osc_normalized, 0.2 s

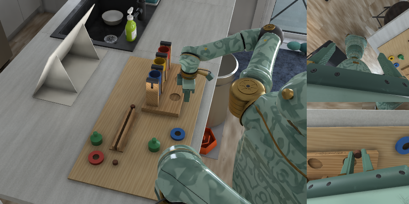R 71 -556 988, 0 0 -100, 43 90 0, 19. L 435 49 1297, 0 0 -100, 0 -100 0, 110. Base. Camera 599 312 1983, -28 -64 -71, -92 40 0

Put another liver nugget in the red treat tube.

[0.005, -0.184, 0.213, -0.003, -0.001, 0.141, 0.68, 0.000, 0.000, 0.000, 0.000, 0.000, 0.000, -1.00, 0.000, 0.000, 0.000]
